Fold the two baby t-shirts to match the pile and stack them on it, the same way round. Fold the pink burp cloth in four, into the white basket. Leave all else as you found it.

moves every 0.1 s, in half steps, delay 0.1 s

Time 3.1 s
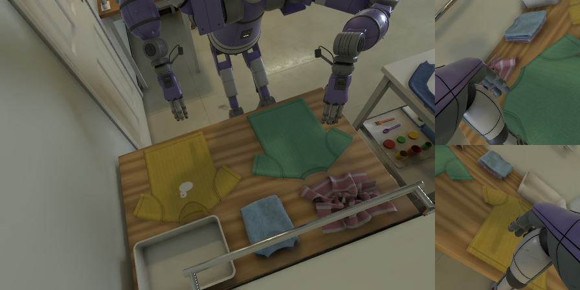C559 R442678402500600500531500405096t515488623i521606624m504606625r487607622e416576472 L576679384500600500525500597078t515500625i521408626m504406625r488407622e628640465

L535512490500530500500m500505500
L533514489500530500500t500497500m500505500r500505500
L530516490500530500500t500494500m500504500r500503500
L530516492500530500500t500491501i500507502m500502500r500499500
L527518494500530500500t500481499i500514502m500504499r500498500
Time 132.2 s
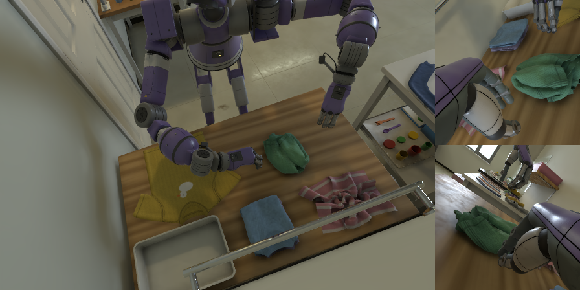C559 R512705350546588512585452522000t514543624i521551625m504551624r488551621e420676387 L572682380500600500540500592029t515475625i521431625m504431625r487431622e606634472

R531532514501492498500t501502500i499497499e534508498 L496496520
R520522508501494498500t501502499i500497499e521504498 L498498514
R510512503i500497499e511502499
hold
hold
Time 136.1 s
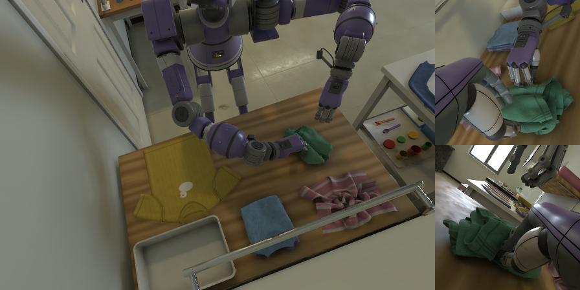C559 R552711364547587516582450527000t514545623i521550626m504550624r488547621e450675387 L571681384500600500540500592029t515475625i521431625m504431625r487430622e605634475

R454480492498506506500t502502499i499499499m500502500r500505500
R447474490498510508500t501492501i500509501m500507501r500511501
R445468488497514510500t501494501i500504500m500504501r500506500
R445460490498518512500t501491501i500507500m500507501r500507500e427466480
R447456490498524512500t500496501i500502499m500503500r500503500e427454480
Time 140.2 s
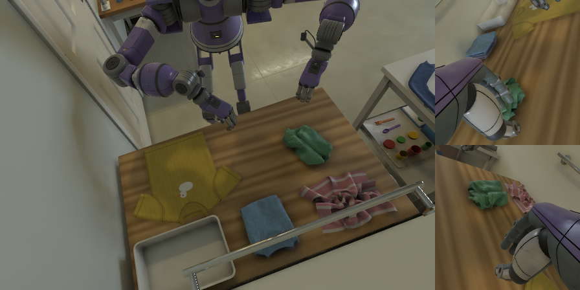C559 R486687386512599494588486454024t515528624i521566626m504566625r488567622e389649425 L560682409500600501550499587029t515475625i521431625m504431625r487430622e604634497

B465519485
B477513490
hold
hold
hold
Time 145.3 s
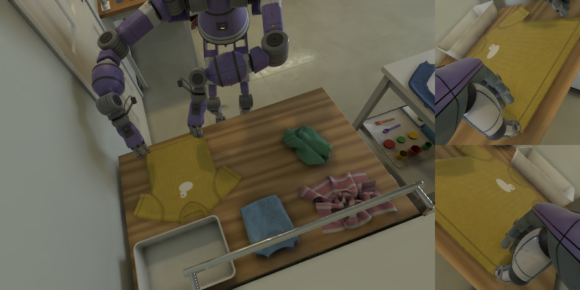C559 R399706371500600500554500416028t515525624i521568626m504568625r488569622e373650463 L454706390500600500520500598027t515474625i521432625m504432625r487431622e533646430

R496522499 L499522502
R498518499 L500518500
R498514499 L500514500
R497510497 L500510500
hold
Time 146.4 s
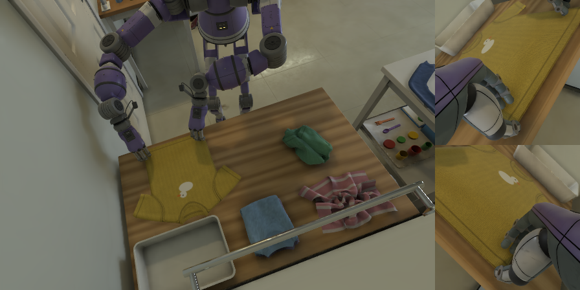C559 R397712370500600500554500416028t515525624i521568626m504568625r488569622e374652462 L454712390500600500520500598027t515474625i521432625m504432625r487431622e532649431

R500506500 L500506500
R500508500 L500508500
R500506500 L500506500
R500506500 L500506500
R500506500t500501500i500499500r500498500 L500508500t500499500r500502500
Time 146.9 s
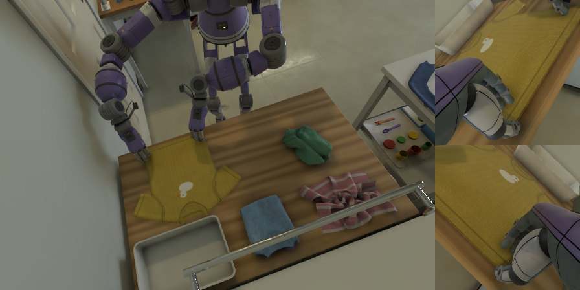C559 R397713370500600500553500415028t515525624i521568626m504568625r488569622e375653462 L454713390500600500520500598027t515474625i521432625m504432625r487431622e532649431

R501508498t501506499i500496500m500498500r500494500 L500508500501500498500t501494499i500503500m500501500r500506500
Rt501513497i499493498m500497499r500494500 L501508498t501488497i500506499m500503499
R501508498t502521494i499488497m500494498r500495500 Lt502480494i500511497m500506499
Rt502524491i499486495m500492497r500497500 Lt502476491i499515495m500507498r500503500
R500508500i500489496r500498500 L500508500m500506498
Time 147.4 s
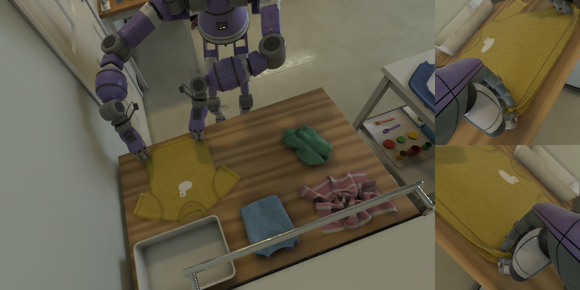C559 R398713370501600499553499415005t516541621i520559623m504563624r488562622e375653461 L454713389500600499520501598006t516459621i521440624m504437624r487437622e531650431

R500506500t501512495i500491497m500495499r500497500 L501506498t501488495i499509497m500505499r500503500
R501506498
Rt501512495i499489497m500496500r500497500 L501506496t501488495i500510497m500503500r500503500
R501508498t501513495 L501508496t502487495i500512497m500503500r500503500
R501508498t501514494i499488496m500496499r500497500 L501508496t502486494m500503499
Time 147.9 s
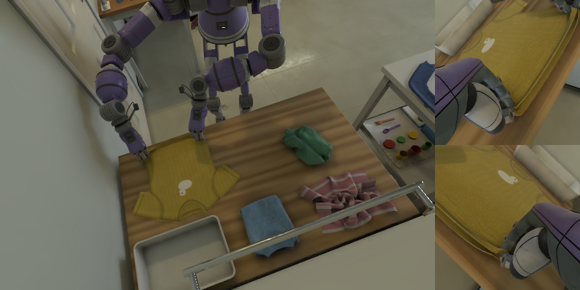C559 R398714370500600499553499415000t517544620i520558624m504558623r488558622e375653461 L453713389500600500521500598000t516455620i520441623m504442623r487441622e531650431

R501510496t502515494i500488496m501496499 L501508496i500513496m500503499r500502500
Ri500487496m501495499r500498500 L501508496t501484493i499513495m501504499r500502500
R501508498t502516493 L501508496
R501510498i499487495m500495498r500498500 L501508496i499513495r500502500
R501510496t501518492i499486495m500495498r500498500 L502508494t502483492i500514495m500503499
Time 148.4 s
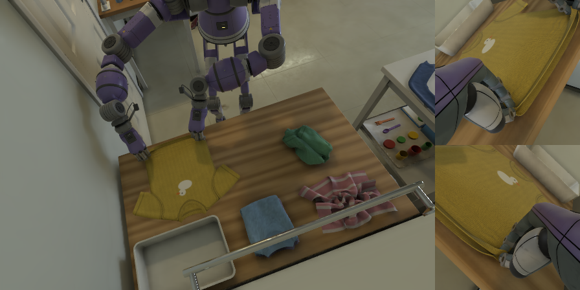C559 R398713369500600499553499415000t517544621i521557624m505556624r488556622e376653461 L453713389500600500521500598000t516455621i520442624m505445623r487444622e531650431

hold
R501508498
Ri500485494m500495498r500499500 L501508498i499514495m500503499r500501500
Rt502519491 Lt501482492
Rm500494498r500499500 L501506498m500503499
Li498515495m500503499r500501500
Rr500499500 Lt501481491i498515494m500504499
Li498516494r500501500
Lr500501500
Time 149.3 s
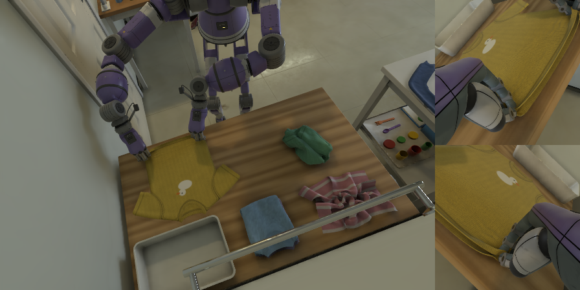C559 R398713369500600499553499415000t517544621i521556625m504555624r488552622e376653460 L453713388500600500520500598000t517456622i521443625m504447623r487447622e531650431

R500508500 Lt502480491r500501500
R500500500 L503500497i500516493m500504498
R501490498 L504488495498500499500r500501500
R502474494498500499500t501519491 L505472491496500501500t502480490i499517493
R503458490497500497500t501519491i498484494r500499500 L507458490496500501500t501480490
R503446489495498496500 L508448486493500502500
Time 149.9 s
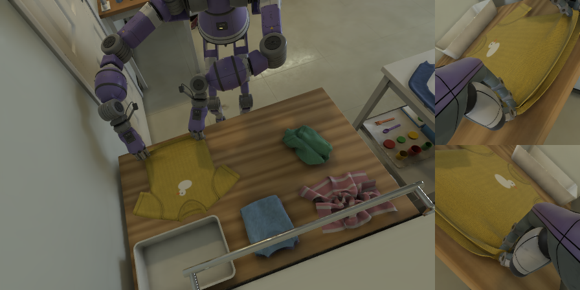C559 R399710368501600499553499416000t517545621i522557625m504553624r488552622e376653460 L454709386500600498520502598000t517455622i521442626m504448623r487448622e532649431

R505442485495498496500m500495498 L510444482493502502500m501503499
R506442481493500496500t502520491i500483493 L511442478493502502500r500501500e516464494
R509442478493500496500 L513442477491502502500
R511442476493498496500 L513444477491504502500
R514442475493498496500m501495498r500499500 L516444476491504502500
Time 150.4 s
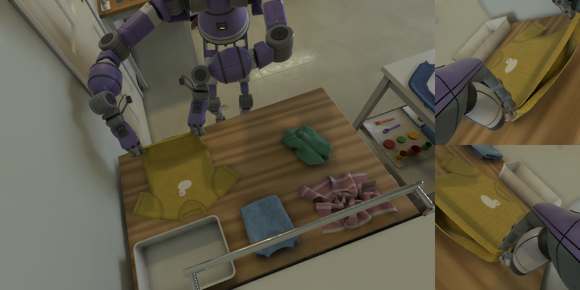C559 R400694363504600493554492416000t516546622i522557625m503553624r488551622e376649459 L457694381498600491522510597000t517455622i520442626m504447623r487449622e536641430

R514446473493498496500t502519491i497483493 L516446474493504502500
R517448472493498496500e514478481 L517446472493504502500
R517448472491498495500 L519448472491506502500
R519446472492498493500t503519490r500499500 L520446475491506503500
R516448476494498494500i499482492m501494497 L520446477491506503500e524474503
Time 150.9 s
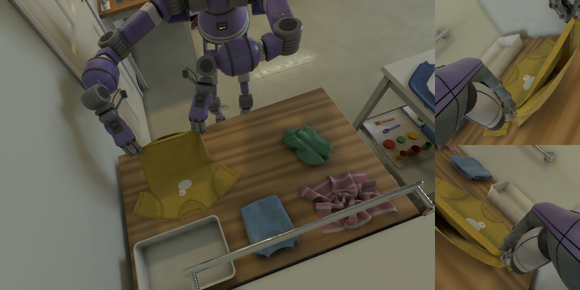C559 R405680355509599486555484418000t515546622i521557626m504553624r488550622e379644454 L462679374496598483526517595000t517455622i520442626m504447623r487449622e542634430

R518444476491496495500 L520444477491504503500e525468506
R519444479491496495500 L522444477491504503500e524474505
R523440478491496495500 L525442478491506503500
R525446478493496496500 L527444479493506502500
R525442478493494496500 L527442479493506502500
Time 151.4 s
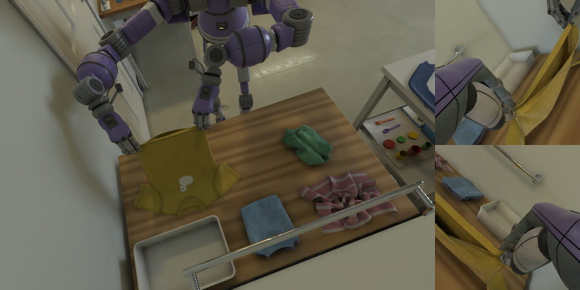C559 R411665349515597480557475422000t516546622i521557626m504553624r488549622e384640448 L468664368492597475530526592000t517455622i520442626m504447623r487449622e548628431

R527442481492494493500 L529444481491506503500
R528444483492494493500 L530446484491508503500
R529446488493494496500 L531446488491508503500e532478512
R529446494494494494500 L531446493491508503500
R529450502494494494500 L531450501493506504500i500519493
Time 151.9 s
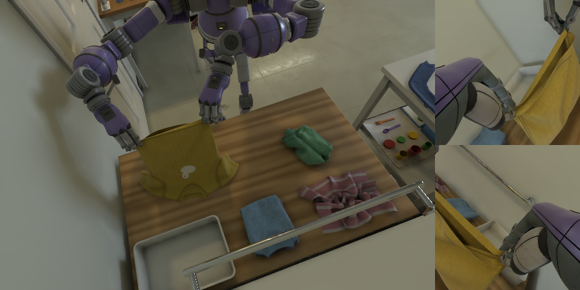C559 R418649345521594474560467427000t516546622i521557626m504553624r488549622e390634443 L475650363488594468535534587000t517454622i520441626m504447623r487449622e556623434

R529452507492492493500 L531450507493506504500
R534450512492492493500 L536450513490508505500
R537452517492492493500e489490507 L541452517490510505500m500503499
R542452521492492493500e487488509 L544452522490510505500r500501500
R536462519494492494500 L538462520493508504500
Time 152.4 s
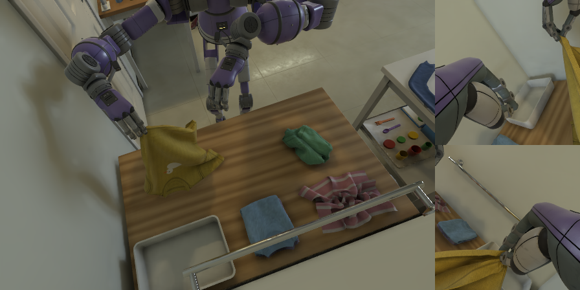C559 R429635348529591469562458434000t516546622i521557626m504553624r488549622e389630444 L486635367480590461540544580000t516449620i524446625m504449623r487449622e570620441

R518480510 L520482510t502485493r500500499
hold
R498502499501500498500 Lr500499500
R500500500 Lt502490495i496512495m500502499
Lt500498499i497507498m500500501
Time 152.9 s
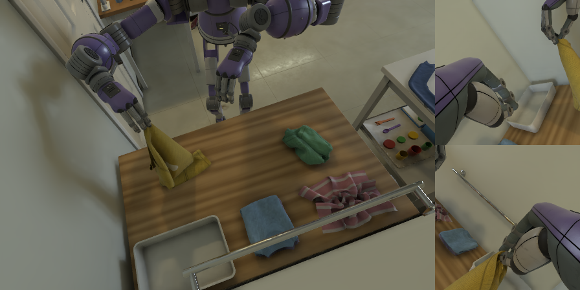C559 R431633349531590468563456436000t516546622i521557626m504553624r488549622e389630444 L488633368479589460541546579000t516449620i524446625m504449623r487449621e572620442

Lt499507502i498503500m500497502
Lt499508502i500502500
hold
Li500502499
hold
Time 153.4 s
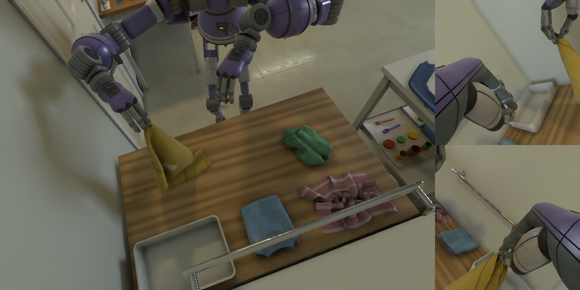C559 R431633349531590468563456436000t516546622i521557626m504553624r488549622e389630444 L488633368479589460541545579000t514456622i522446626m504446625r487449622e572620442

Lt501492497i499506498m500503499
Lt503482492i499511495m500506497
Lt503477489i498514493m500507496
Lt502486494i499509496m500504498
Lt501496499i499504499m500501500
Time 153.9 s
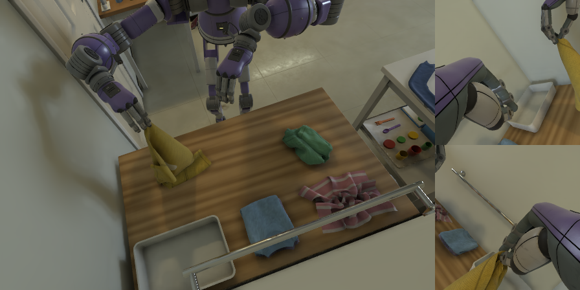C559 R431633349531590468563456436000t516546622i521557626m504553624r488549622e389630444 L488633368479589460541545579000t514451620i522448625m503448624r487449622e572620442

Lt501506502i500499501m500499501
hold
hold
hold
Lt501498499i499502499m501501499
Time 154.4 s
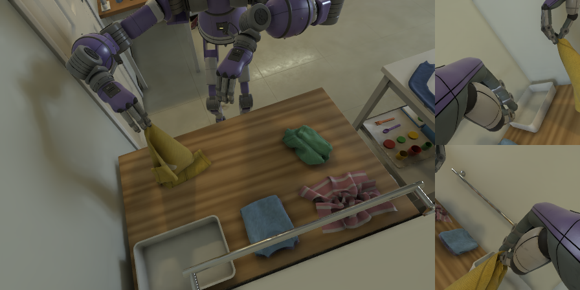C559 R431633349531590468563456436000t516546622i521557626m504553624r488549622e389630444 L488633368479589460541545579000t514457622i522446626m503447625r487449622e572620442

Lt502487495i499508497m501503498
Lt503478489i499513494m501506497
Lt502485493i499510496m500504498
Lt501496498i499504498m500502499
Lt500506502i498498501m500499500
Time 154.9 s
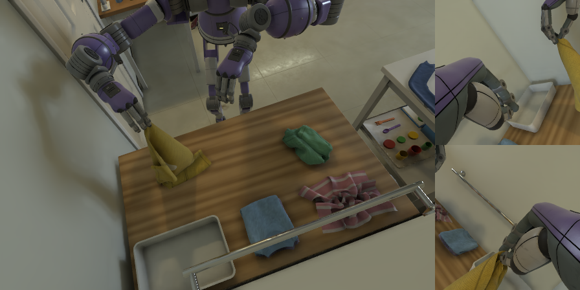C559 R431633349531590468563456436000t516546622i521557626m504553624r488549622e389630444 L488633368479589460541545579000t514451620i524449625m504447624r487449622e572620442

Li499498501
Lt500504501
hold
hold
R502494501500502500500 L505502504t501501501r500499500
R506486502498504499500 L510504507t501504502i499498500m500498501r500496500
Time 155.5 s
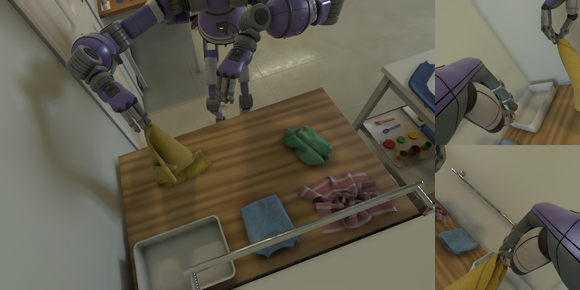C559 R431632349531590468562456436000t516546622i521557626m504553624r488549622e389630444 L488633368479589460541545579000t514457622i522446626m504446625r487449622e573620442

R511474505499508498500 L519506514498502501500t501507502i499495500m500496501r500493500
R515466507497512497500 L526508518i499496500m500497501r500495500
R520458508497516497500 L530512524498502501500t500507501i499494500m500494500r500493500
R522456509497518497500 L532514526497502503500t500502501i500499500m500498500r500498500
R524458509494520498500 L532514526497504503500t500506501i500495500m500494500r500494500
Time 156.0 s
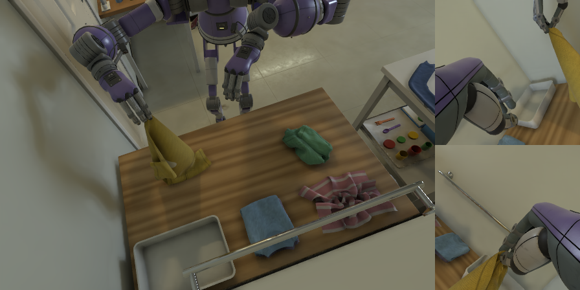C559 R435624351530588464555453431000t516546622i521557626m504553624r488549622e387628446 L494635373478588458542548577010t515465624i521441626m504441625r487441622e579622446

R525458508494520498500 L532514524498504501500t500501500i500499500m500499500r500499500
R524464509497520497500 L529514521498504501500t500506500i500494500m500494500r500494500
R527466508495522496500 L527514521t500500499i500500499m500500499r500499500
R527472508494522498500 L524516518498502501500t500505500i500495500m500495500r500495500
R529472509494522498500e504476501 L524516518498504501500t501501500i500499500m500499500r500499500
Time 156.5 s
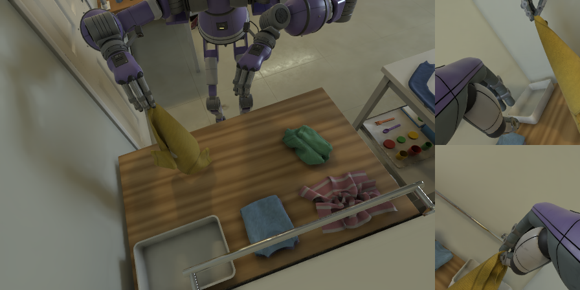C559 R441614352523586454540449424000t515546622i521557626m505553624r488549622e386623447 L502638379475586456543550575018t515470624i521437625m504437625r487436622e588626453

R531472509497522497500e509472498 L524516518498504501500t500506500i500494500m500494500r500494500
R531474507497524497500 L524514518t500501500i500499500m500499500r500499500
R531478507496524499500 L522514517499504502500t500506500i500494500m500495500r500495500
R531478507496524501500 L521514515499504502500t500501500i500499500m500499500r500499500
R532480505496524501500 L519514514498504501500t500505500i500495500m500495500r500495500
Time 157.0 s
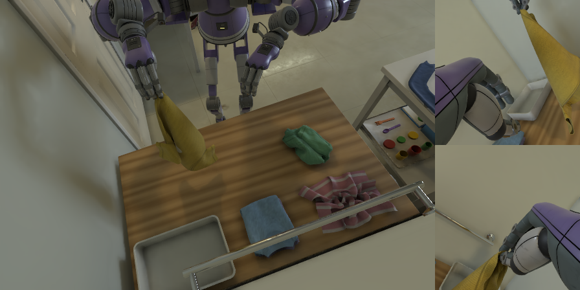C559 R449608354514584447522445419000t516546622i521557626m505553624r488549622e389617447 L508642383472585455545553572029t515475624i521431626m504431625r487431622e594629461

R534482506494524498500 L519514514t500501500i500499500m500499500r500499500
R532484505494524498500i499482493 L517514513499502502500t500504500i500496500m500496500r500496500
R531486507496524501500 L515512513499504502500t500501500i500499500m500499500r500499500
R532488505496524501500 L514512510t500504500i500496500m500496500r500496500e513498521
R534490506496524501500t503520490 L512512510498502499500t500501500i500499500m500499500r500499500
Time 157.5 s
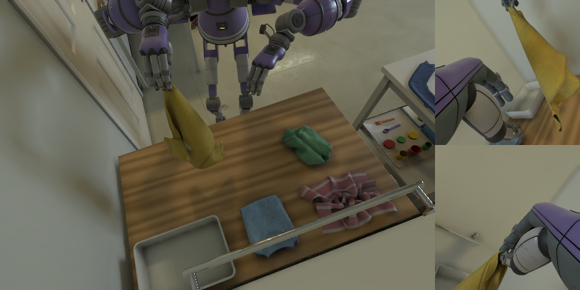C559 R457603356502581442504441419000t515546622i520557626m505552624r488549622e397612443 L512646387470584455546554570036t515478624i521427626m504427625r487427622e599632467

R533494508498524499500 L512510510498502501500t500504500i500497500m500497500r500497500
R534496506498524499500 L512510510t501501500i500499500m500499500r500499500
R534492506496524501500i500481492 L512510510499504502500t501503500i500497500m500497500r500497500
R536494507497524503500 L512510510t500501500i500499500m500499500r500499500
R536494507498524501500e559476491 L512510508t500503500i500498500m500498500r500498500
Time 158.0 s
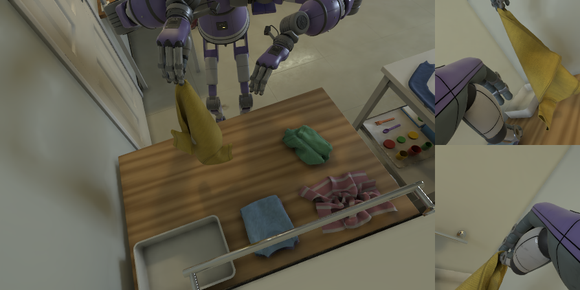C559 R465601358490579440486439422000t516546622i522556626m505552624r488549622e409607438 L515649389468583454547556568043t515482624i521424626m504424625r487423622e601632472

R536494507498524501500 L510510509498502499500t500502500
R534494506498524501500 L510510509t500502500i500498500m500498500r500498500
R536496505498524501500 L508508507499502502500
R536498505498524501500 L506508506499502502500t500501500
R536498505498524501500 L506508506t500501500i500499500m500499500r500499500
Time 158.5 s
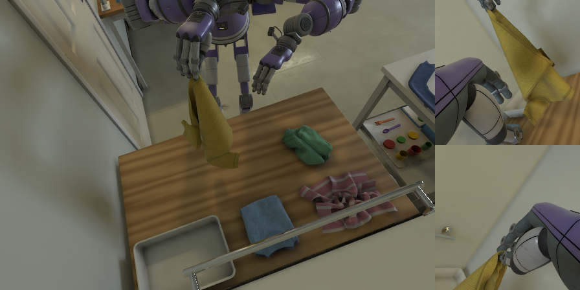C559 R474600359476578442470437428000t516546622i524555626m505552624r488549622e426602436 L517651392467582454548557567047t515484624i521422626m504422625r487421622e603634476

R534498504498520501500 L506506506500502500500t500501500
R530498505498518501500 L505506504t500501500
R524500505499516502500 L504504501499502502500
R516500503499512502500 L502504501
R508500500
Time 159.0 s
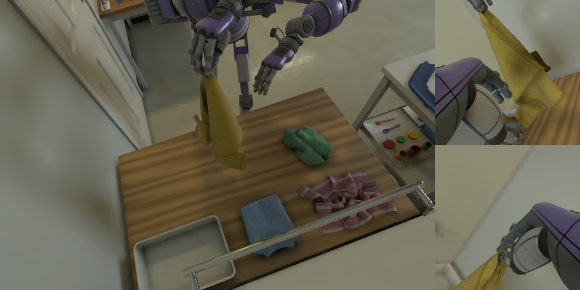C559 R481600361465577446459436435000t516547622i524555626m505552624r488549622e443601437 L519653393466582454549557566049t515485624i521421626m504421625r487421622e604634478

R502500501
hold
hold
hold
hold
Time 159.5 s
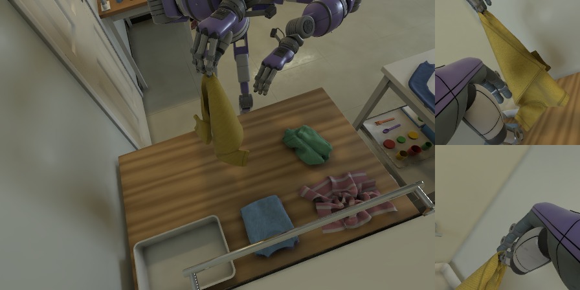C559 R482599361464576446458436436000t516547622i524555626m505552624r488549622e445601437 L519653393465582454549557566049t515485624i521421626m504421625r487421622e604634479

hold
hold
hold
hold
hold
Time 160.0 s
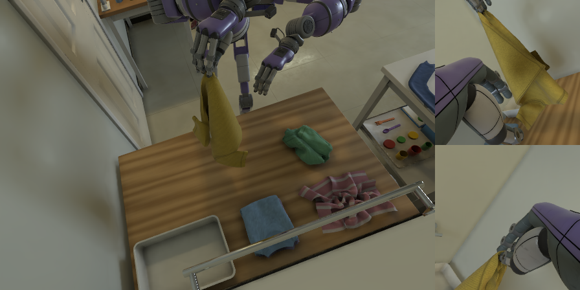C559 R482600361464576446458436436000t516547622i524555626m505552624r488549622e445601437 L519653393465582454549557566049t515485624i521421626m504421625r487421622e604634479

hold
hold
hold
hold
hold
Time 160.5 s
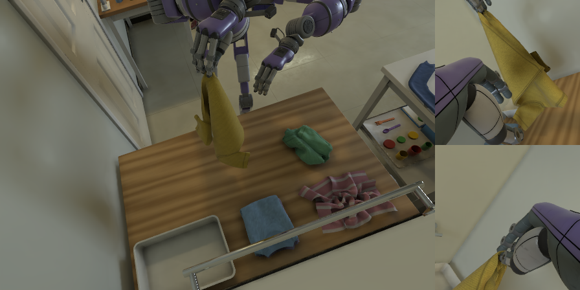C559 R482600361464576446458436436000t516547622i524555626m505552624r488549622e445601437 L519653393465582454549557566049t515485624i521421626m504421625r487421622e604634479

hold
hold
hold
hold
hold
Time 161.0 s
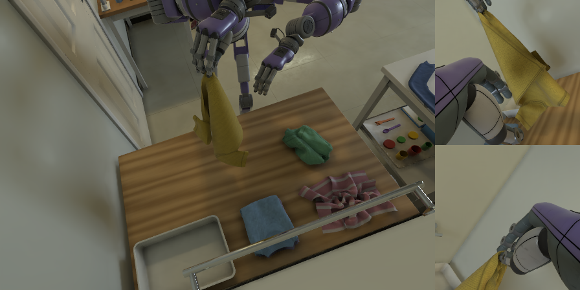C559 R482600361464576446458436436000t516547622i524555626m505552624r488549622e445601437 L519653393465582454549557566049t515485624i521421626m504421625r487421622e604634479

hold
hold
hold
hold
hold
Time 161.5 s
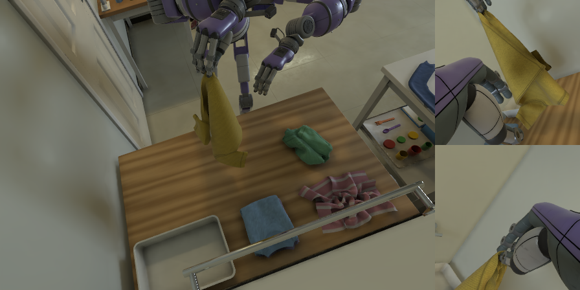C559 R482600361464576446458436436000t516547622i524555626m505552624r488549622e445601437 L519653393465582454549557566049t515485624i521421626m504421625r487421622e604634479

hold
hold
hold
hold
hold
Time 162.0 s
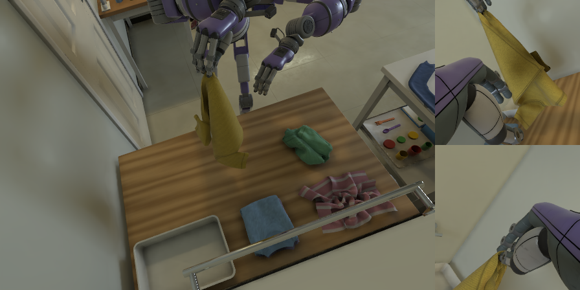C559 R482600361464576446458436436000t516547622i524555626m505552624r488549622e445601437 L519653393465582454549557566049t515485624i521421626m504421625r487421622e604634479

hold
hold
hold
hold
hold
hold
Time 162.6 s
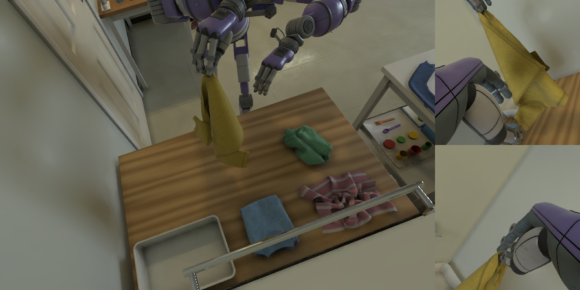C559 R482600361464576446458436436000t516547622i524555626m505552624r488549622e445601437 L519653393465582454549557566049t515485624i521421626m504421625r487421622e604634479

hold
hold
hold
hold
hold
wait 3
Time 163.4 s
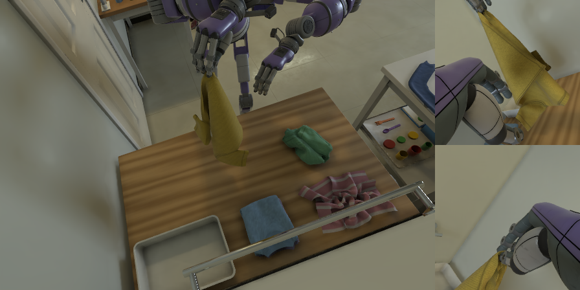C559 R482600361464576446458436436000t516547622i524555626m505552624r488549622e445601437 L519653393465582454549557566049t515485624i521421626m504421625r487421622e604634479

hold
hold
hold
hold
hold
